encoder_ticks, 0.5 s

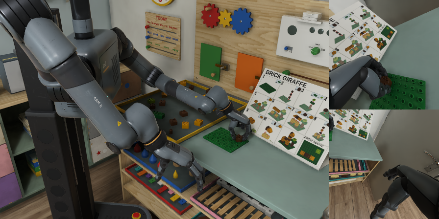R joints 1 146 -42 144 -16 -12 144, 392 -316 890, 0 0 -100, 100 0 0, 96, tips 17 -13 122, 29 106 123, 6 107 125, -18 107 121. L joints 25 38 -44 95 14 -61 57, 624 177 726, 4 -3 -100, -100 -7 -3, 22, tips 16 -25 123, 25 -64 124, 6 -64 124, -14 -42 56. Torso joints 584. Base. Camera 438 -987 1464, -11 88 -47, 99 12 -1
2061,3713,1568,3684,1862,1912,3691,96,17,-13,122,29,106,123,6,107,125,-18,107,121,2334,2480,1552,3124,2210,1352,2694,22,16,-25,123,25,-64,124,6,-64,124,-14,-42,56,584,0,0,2048

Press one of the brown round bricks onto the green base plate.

2062,3715,1569,3684,1864,1915,3692,96,17,-13,122,29,106,124,6,107,125,-18,107,121,2334,2482,1553,3130,2220,1342,2690,7,22,-64,106,23,-42,116,6,-45,115,-13,-42,57,583,0,0,2048
